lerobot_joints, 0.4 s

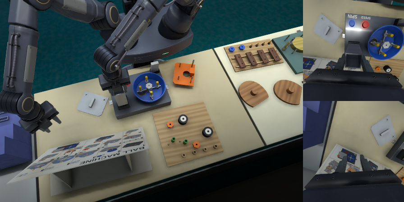R joints 28 29 -5 78 -16 63 -56, 455 -502 183, 0 0 -100, -49 87 0, 41. L joints -54 62 -1 69 -12 66 61, 377 -219 181, 0 0 -100, -1 100 0, 46. Torso joints 510. Base. Camera 781 -185 913, -40 11 -91, 27 96 0
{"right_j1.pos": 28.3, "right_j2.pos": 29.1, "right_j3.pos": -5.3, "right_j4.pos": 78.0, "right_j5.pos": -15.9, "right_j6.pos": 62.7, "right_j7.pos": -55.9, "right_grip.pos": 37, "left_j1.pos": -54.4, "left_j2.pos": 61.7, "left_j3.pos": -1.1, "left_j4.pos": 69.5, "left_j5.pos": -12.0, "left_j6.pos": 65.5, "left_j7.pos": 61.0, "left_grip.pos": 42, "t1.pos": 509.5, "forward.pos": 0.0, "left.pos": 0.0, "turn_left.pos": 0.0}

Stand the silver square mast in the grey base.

{"right_j1.pos": 28.3, "right_j2.pos": 29.1, "right_j3.pos": -5.3, "right_j4.pos": 78.0, "right_j5.pos": -15.9, "right_j6.pos": 62.7, "right_j7.pos": -55.9, "right_grip.pos": 37, "left_j1.pos": -54.2, "left_j2.pos": 62.4, "left_j3.pos": -1.2, "left_j4.pos": 70.3, "left_j5.pos": -12.1, "left_j6.pos": 63.7, "left_j7.pos": 61.1, "left_grip.pos": 33, "t1.pos": 509.6, "forward.pos": 0.0, "left.pos": 0.0, "turn_left.pos": 0.0}
